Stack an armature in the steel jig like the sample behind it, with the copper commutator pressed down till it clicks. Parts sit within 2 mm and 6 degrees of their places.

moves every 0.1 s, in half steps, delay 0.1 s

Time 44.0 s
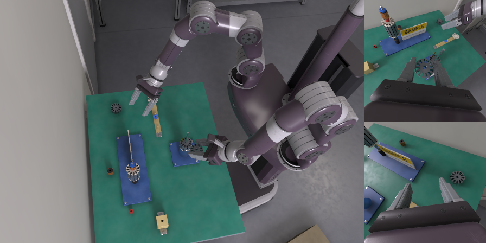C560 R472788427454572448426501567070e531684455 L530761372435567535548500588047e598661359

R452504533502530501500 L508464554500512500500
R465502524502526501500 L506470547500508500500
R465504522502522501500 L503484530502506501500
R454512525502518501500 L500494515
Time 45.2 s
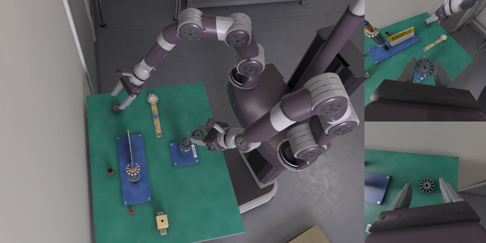C560 R451794439442574465448500586070e522693457 L530755383438567541555500583047e603657364

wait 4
R502496499 L502498499
hold
L504498499
R502498499
hold
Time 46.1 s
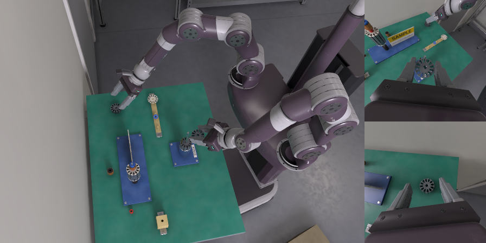C560 R451794439442574466448500586070e522693457 L530755383438567541555500583047e603657364

L502498499
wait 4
L492500506
L480500513e474502504
L470502519500502500500
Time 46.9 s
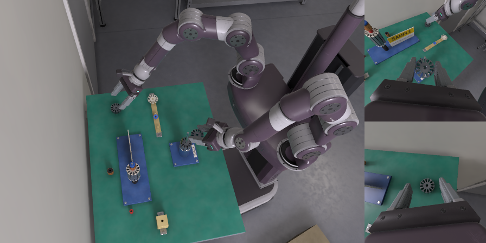C560 R451794439442574466448500586070e522693457 L529755384438567541555500583047e602657364

L468502520
L475502516
L487500511499500502500
L495500503
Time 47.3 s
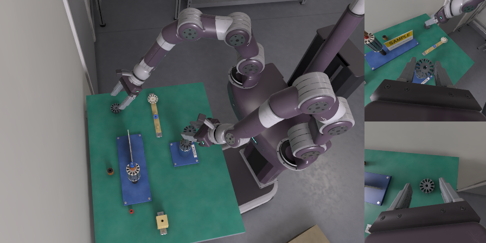C560 R451794439442574465448500586070e522693457 L523756387439567542556500583047e596658365

L499500502
L500502500
L502506499
L502508499
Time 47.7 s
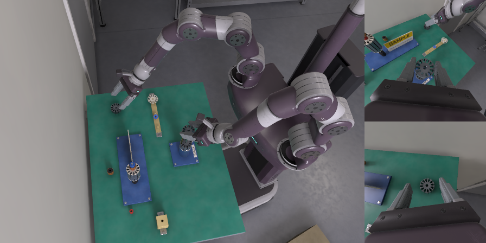C560 R451794439442574465448500586070e522693457 L522757388439567542556500583047e595659365

L502506499
hold
hold
hold
R499504498 L502506501
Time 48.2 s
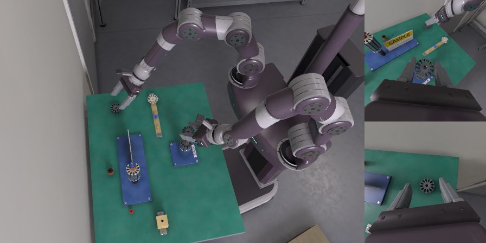C560 R451794439442574465448500586070e522693457 L522758388439567542556500583047e594660365

R489518493 L502522501
R484528490 L502536501
R484530492499502502500 L502544501
R491526494 L504542501
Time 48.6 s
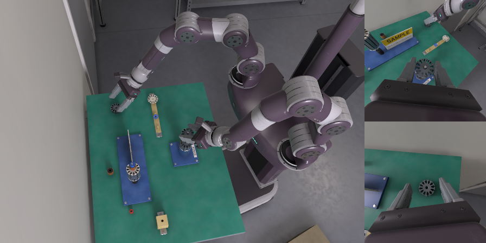C560 R448799438442574466448500586070e520697456 L522764388439567542556500583047e590663365

R497522495 L504532499
R501520496 L504532499
R501518498500500500500 L504540499
R501516498 L502540499
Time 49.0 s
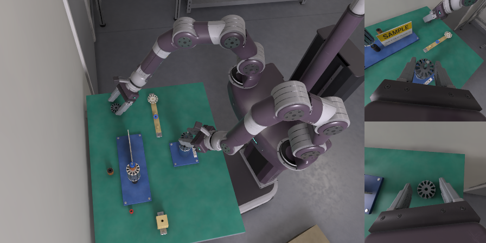C560 R447804437442574466449500586070e518702456 L522772388439567542556500583047e585668365

R500508500 L502528499
R502502499500500500460 L502516499
R502498501500500500460 L504508499
R502498499500500500460 L504502499500500500516
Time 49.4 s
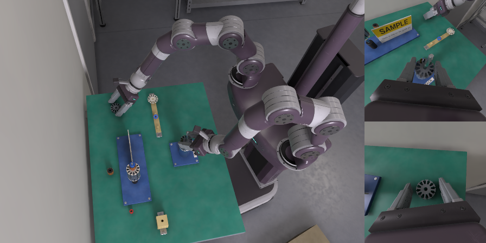C560 R446806437442574466449500586053e517704456 L522778388439567542556500583047e580673365

R504498499500500500490 L502500499
R502498499500500500490
R502498501500500500490
hold
hold
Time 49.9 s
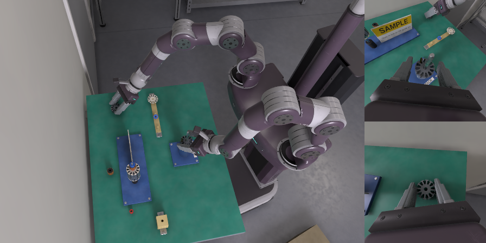C560 R447806437442574465449500586047e517704456 L522778388439567542556500583063e580674365

R502482499 L515492491
R505464497 L525486482
R517448492 L533482467
R528446487 L530484456500500500464
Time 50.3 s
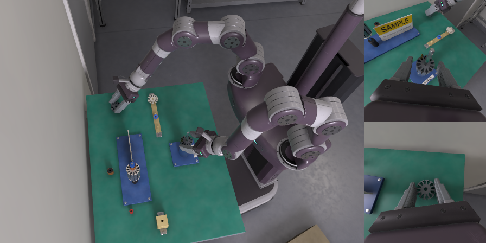C560 R447802437442574466449500586047e518701455 L525777386439567542556500583063e582672363

R536456483500492500500 L503494449500502500500
R539470479500486500500 L474506443498502499500
R557470472500480500500 L449514433499504498500
R581458461500478500500 L437518423499504498500
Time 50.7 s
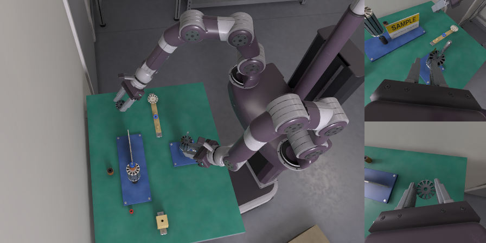C560 R455794433444574462444500583047e523693454 L523777375440567542557500582027e582672357

R595448455500476500500 L435520419498504499500
R598448451500474500500 L435518417496502499500
R597448453498474499500 L435518417496502499500
R597450453499474498500 L433520418498504499500
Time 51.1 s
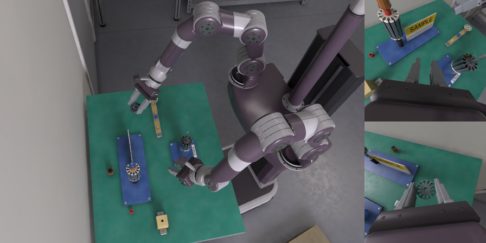C560 R473784424450574454431499573047e534681452 L509781358442569543560500580027e573678346

R598450451499474498500 L431520418498504499500
R597450453501474498500 L433520418497502497500
R599448454500474500500 L433518418496502499500
R599448454498474499500 L434518421498502499500
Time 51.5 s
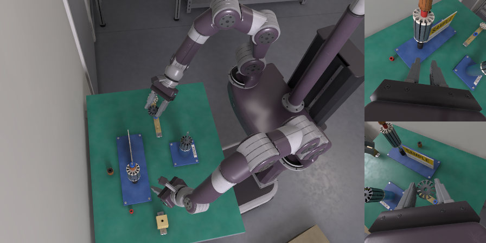C560 R493773415459574447420499560047e547670450 L495786341445571545563499578027e565688336

R599450454499474498500 L438518428498502499500
R592452456499474498500 L446518438498504499500
R576462464498476499500 L453520450
R557472474498478499500 L458522462498500501500
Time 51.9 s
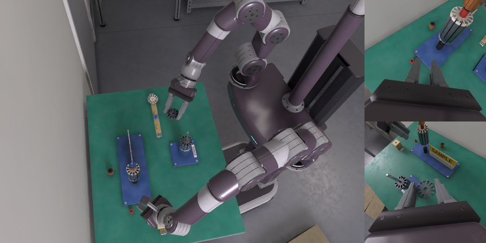C560 R512764406469574440411499545047e562661448 L483790326448572546565499576027e559701328

R545476477501480498500 L469518477
R543476476501484498500 L482510489
R547476471498488499500 L490504497
R550476466498492499500 L496502499
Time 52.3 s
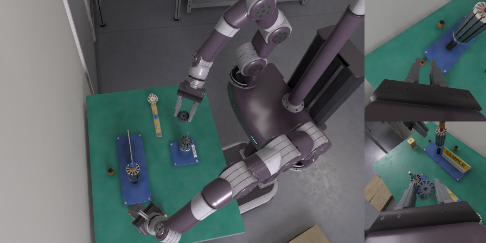C560 R521759401477574437406499534047e569657449 L477794322448572546565500576027e556711325

R539482471
R522490479500496500500
R509496488
hold
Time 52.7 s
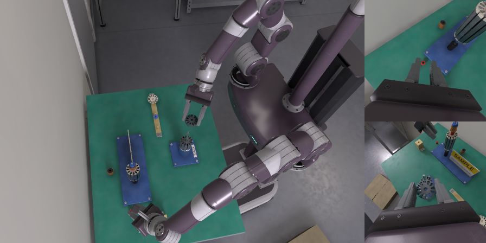C560 R528756395479574437405499531047e575655449 L477794321447572545565500576027e556713325

hold
R504496501
hold
R502498501
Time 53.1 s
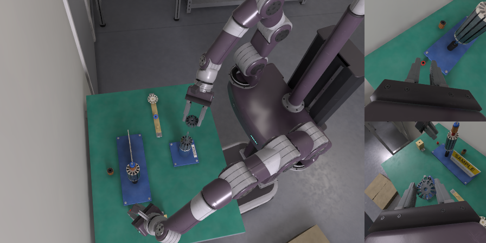C560 R528756395479574436405499531047e575655449 L477794321447572545565500576027e556712325

hold
hold
R501498502 L501496502
R501500502 L501496504
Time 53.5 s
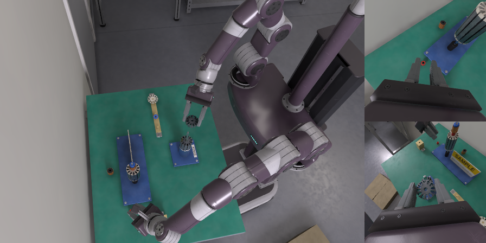C560 R528756395479574436405499531047e575655449 L477794321447572545565500576027e556712325

hold
hold
R501498502
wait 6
R497498487498500499500
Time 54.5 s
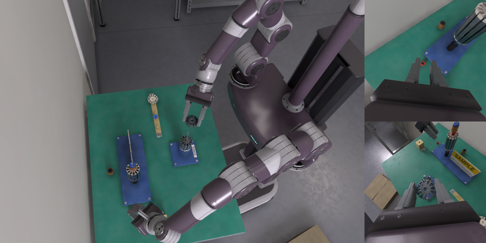C560 R528756395479574436405499531047e574655449 L477794322447572545565500576027e556712325

R493498473
R489498462
R490498460
R492498469
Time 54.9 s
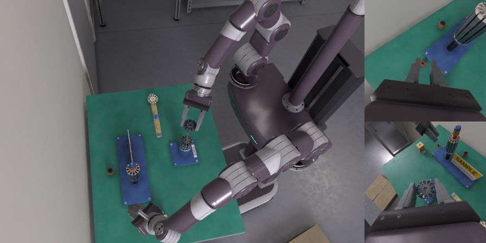C560 R526757389479574436405500531047e572656447 L477794322447572545565500576027e556712325

R496496482
R498498491498500499500
R501500496
R500504500
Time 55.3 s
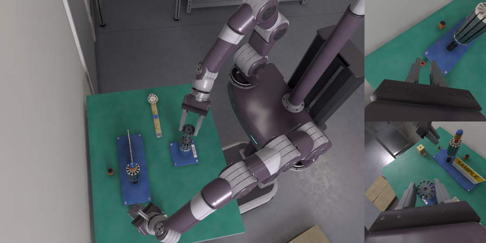C560 R525757385479574436405500531047e570657444 L477794322447572545565500576027e556712325

R502504501
R502506501
R502506501
R501504502
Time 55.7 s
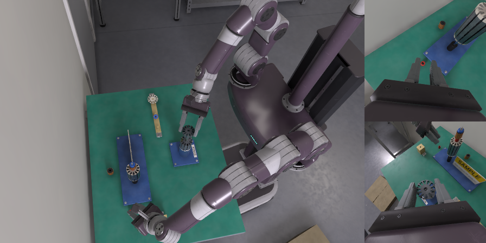C560 R525758385479574436405500531047e569658444 L477794322447572545565500576027e556712325

hold
hold
hold
R502512501
R502526501
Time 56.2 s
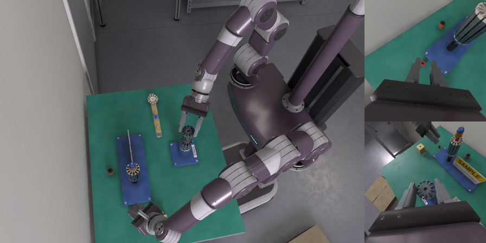C560 R525759385479574436405500531047e569658443 L477794322447572545565500576027e556712325

R502538501
R501544502
R501536502
R501526502
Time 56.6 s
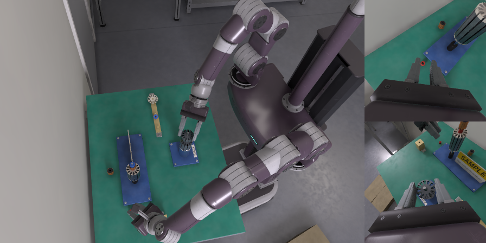C560 R525768385480574436405501531047e565663441 L477794322447572545565500576027e556712325

R502524501
R502526501
R502522501
R502516501
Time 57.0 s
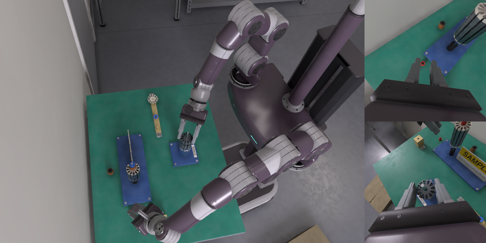C560 R525773385480574436405500531047e562667439 L477794322447572545565500576027e556712325

R502508501
R502504501500500500516
hold
hold
